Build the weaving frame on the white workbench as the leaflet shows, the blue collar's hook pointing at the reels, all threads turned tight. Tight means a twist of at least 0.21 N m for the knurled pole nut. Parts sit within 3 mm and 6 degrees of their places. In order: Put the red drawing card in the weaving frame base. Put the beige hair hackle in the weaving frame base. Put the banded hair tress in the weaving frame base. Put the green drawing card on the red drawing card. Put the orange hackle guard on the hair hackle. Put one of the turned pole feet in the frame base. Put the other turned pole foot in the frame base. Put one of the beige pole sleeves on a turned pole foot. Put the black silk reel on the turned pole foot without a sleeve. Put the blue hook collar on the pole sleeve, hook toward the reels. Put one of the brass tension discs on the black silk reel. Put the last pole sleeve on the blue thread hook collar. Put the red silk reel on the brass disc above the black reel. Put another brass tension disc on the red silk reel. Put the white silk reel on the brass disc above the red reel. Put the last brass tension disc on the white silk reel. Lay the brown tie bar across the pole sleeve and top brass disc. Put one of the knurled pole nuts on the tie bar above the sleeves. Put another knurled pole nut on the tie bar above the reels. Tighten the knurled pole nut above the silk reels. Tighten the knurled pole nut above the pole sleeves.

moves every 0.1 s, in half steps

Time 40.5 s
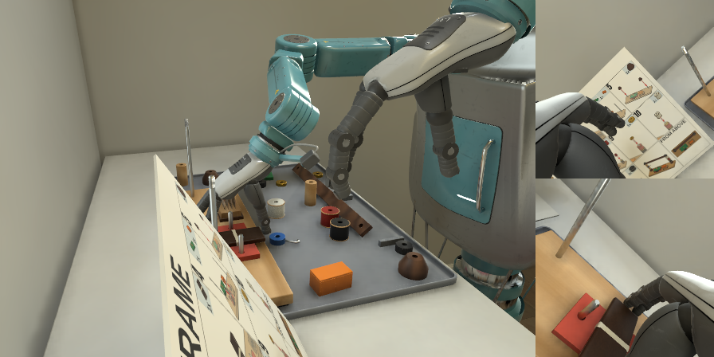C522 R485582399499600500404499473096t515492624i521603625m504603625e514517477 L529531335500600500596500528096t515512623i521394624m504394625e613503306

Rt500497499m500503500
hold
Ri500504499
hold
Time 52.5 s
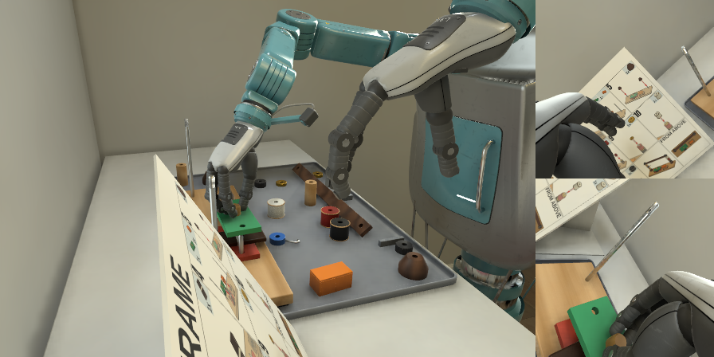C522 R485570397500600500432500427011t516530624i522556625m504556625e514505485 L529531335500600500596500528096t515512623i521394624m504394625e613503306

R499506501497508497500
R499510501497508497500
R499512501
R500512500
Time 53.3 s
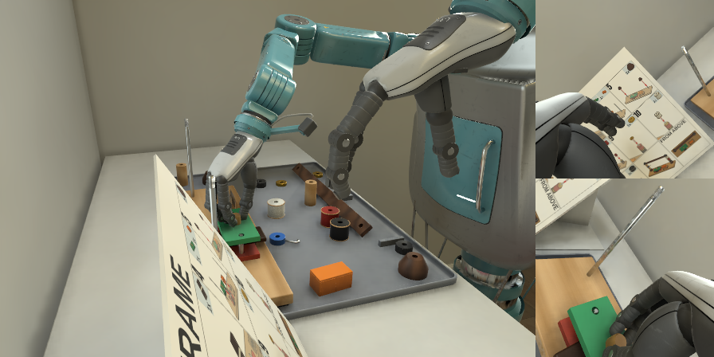C522 R485574397501600498428500430011t516530624i522556625m504556625e514507485 L529531335500600500596500528096t515512623i521394624m504394625e613503306

R500512500e500500494
R500512500
R500510500
R500512500
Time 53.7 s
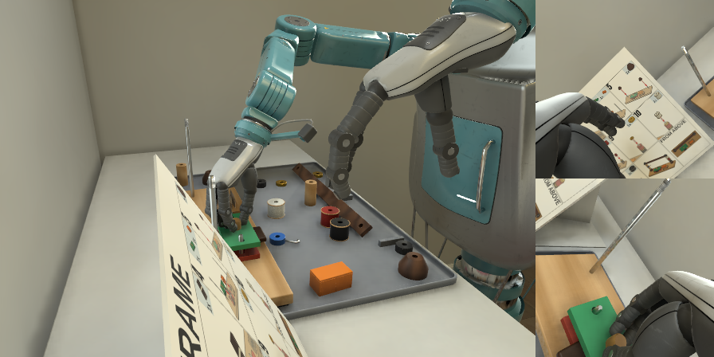C522 R485577397501600498428500430011t516530624i522556625m504556625e514508485 L529531335500600500596500528096t515512623i521394624m504394625e613503306

R500510500
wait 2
Rt501508498i499495498m500498499
Rt500503499i500498499m500499499
R500498500t500499500i500501500m500501500
Rt500499500i500501500m500501500
Rt500498500i500502500m500502500
R500498500t500498500i500502500m500503500
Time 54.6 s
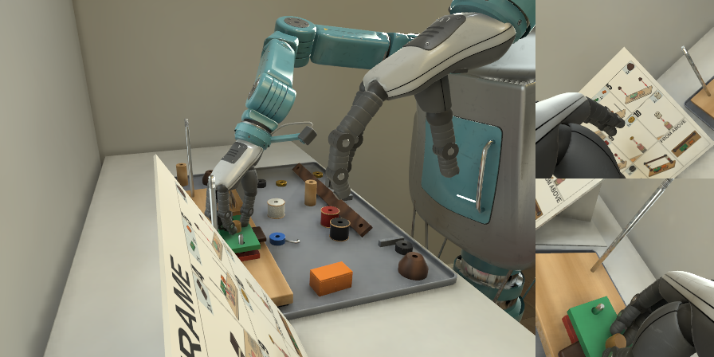C522 R485577397501600498428500430014t515529624i522558625m504557625e513509484 L529531335500600500596500528096t515512623i521394624m504394625e613503306

R500482500t500495500i500505500m500505500
R506466497501502499500t500491500i500512500m500513500
R528456483500508500500t500487500i500517500m500516500
R557458468500516500500t500484500i500519500m500520500
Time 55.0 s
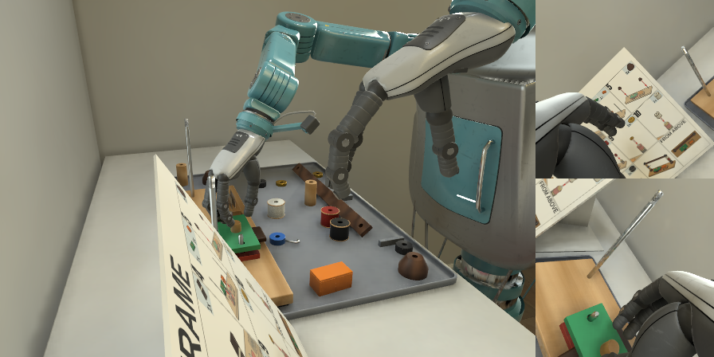C522 R487572396502600499427500432033t515520624i522569625m504569625e514505484 L529531335500600500596500528096t515512623i521394624m504394625e613503306

R580482455501522501500t500482500i500519500m500519500e517470444
R592506447501524501500t500487500i500514500m500514500e522480423
R595522444501526501500t500494500m500508500
R595524444503526500500e527520414
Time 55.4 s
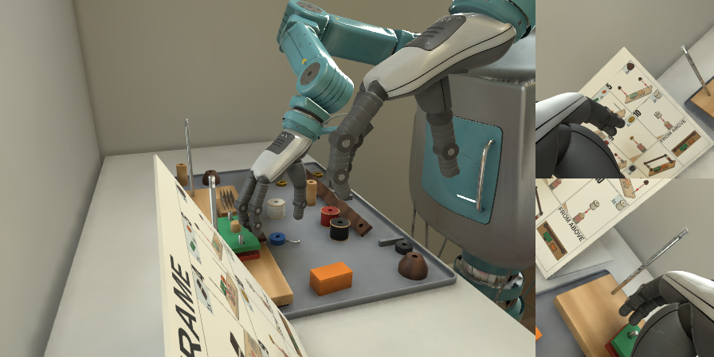C522 R505571386500600499416500445069t515504625i522588626m504587625e518501470 L529531335500600500596500528096t515512623i521394624m504394625e613503306

R593522445503526500500t500501500e525548421
R588522451500524500500e525568426
R560530468500516500500e518568451
R532532482500508500500e511556474
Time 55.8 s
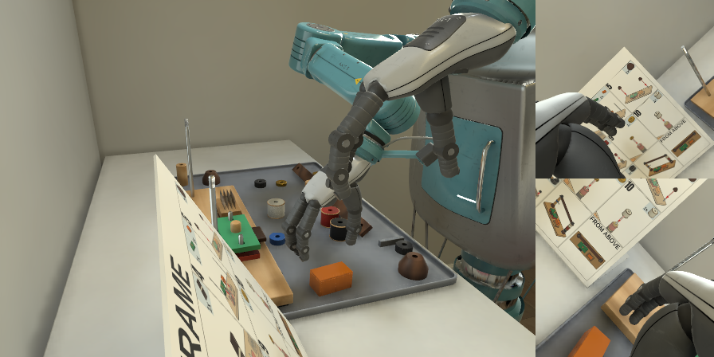C522 R522576376500600500409500459069t515505624i522589626m504588625e523513456 L529531335500600500596500528096t515512623i521394624m504394625e613503306

R510522493e505534490
hold
R500502500
hold
hold
